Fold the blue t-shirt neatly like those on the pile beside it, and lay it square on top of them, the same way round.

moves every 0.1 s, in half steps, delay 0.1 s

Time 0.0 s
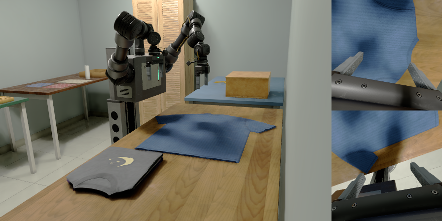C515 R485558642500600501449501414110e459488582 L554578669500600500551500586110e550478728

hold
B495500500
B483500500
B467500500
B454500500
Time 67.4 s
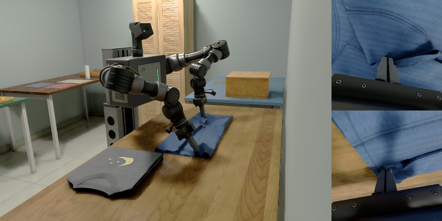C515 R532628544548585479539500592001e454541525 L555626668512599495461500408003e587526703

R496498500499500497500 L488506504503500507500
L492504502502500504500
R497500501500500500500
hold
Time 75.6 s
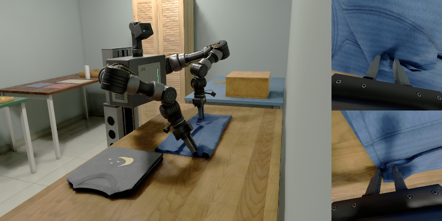C515 R529627542548585480539500592032e450540524 L553626668507600497461500408032e588526703

R476460508505500515500 L498462496501500506500
R471462508506500516500 L496460495501500506500e489460517
R471464508508500517500 L497460493502500504500
R472464506507500519500e501458510 L498462492502500504500
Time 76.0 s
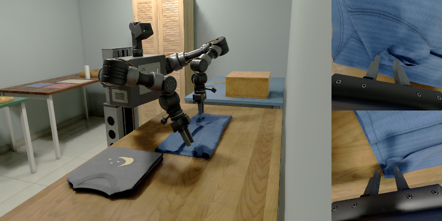C515 R524619544540590483539500592032e449533525 L552618668504600498461500408032e586519706

R474466507507500519500e502458511 L499464487501500506500
R476470508505500518500 L500466488501500506500
R480478506506500513500 L501472491
R485484502504500509500 L500480493502500501500
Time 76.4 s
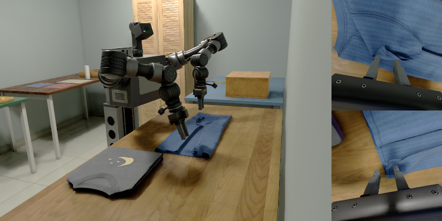C515 R519612546528595488539500592032e449525527 L552611665501600500461500408032e584512709

hold
L499496497
hold
hold
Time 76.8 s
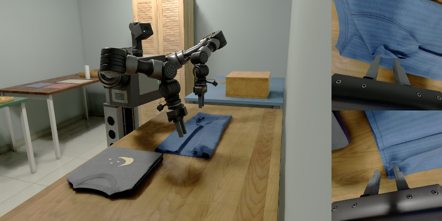C515 R517610546524597490539500592032e449523528 L552608664501600500461501408032e583511709

hold
R503500502 B500500499
R505500503 B500500497
R505500503500498500500 L500500496 B500500494
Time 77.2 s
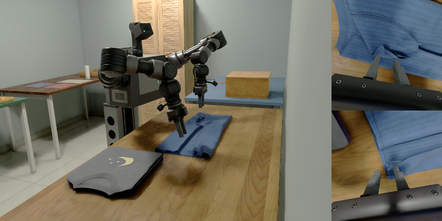C515 R517610546524597490539500592032e449523528 L552608664501600500461501408032e583510709

R505500503 L500500493500502500500 B500500491
R510500504500498500500 L496500491500504500500 B500500489
R513500506500498500500 L496500491 B500500487
R520498510500496500500 L498500492 B500500485
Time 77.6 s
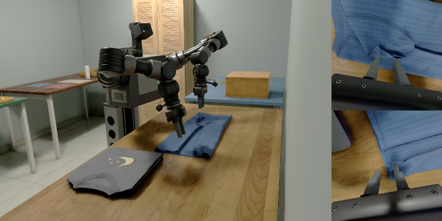C515 R515610545524597490540500592032e447523528 L551608660501600500457501410032e583511704

R522498514500494500500 L500500493500502500500 B500500483
R526500514500494500500 L499500494 B500500482
R528500515500494500500 L499500494500502500500 B500500480
R531500518500492500500 L499498494 B500500479
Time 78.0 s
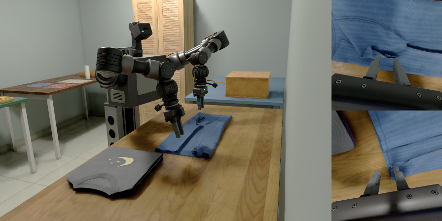C515 R514610545524597489541500591032e445523529 L550608654501600500452501412032e584511696

R534500517500492500500 L499498494500502500500 B500500477
R538500519500492500500 L498500496 B500500477
R541500521500492500500 L498500496 B500500476
R543500522500492500500 B500500476
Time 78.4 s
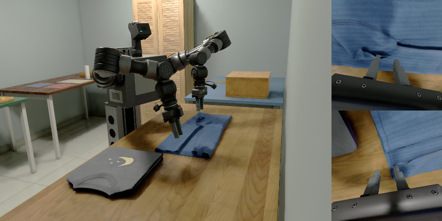C515 R512610544523597489542500591032e442523532 L547608646501600500445501416032e584511686

R543500522500490500500 B500500476
R543500522500490500500e541496514 L500500500 B500500476
R544498523501490498500e540494516 B500500476
R544498523501490498500 B500500477
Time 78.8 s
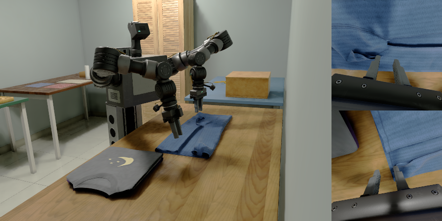C515 R512610543523597489542500591032e441523535 L544608638501600500439501421032e584511676

R543500522498492499500 L502500501 B500500478
R543500522498492499500 L502500504 B500500479
R541500521500492500500 B500500480
R539498520500492500500 L502500504 B500500482
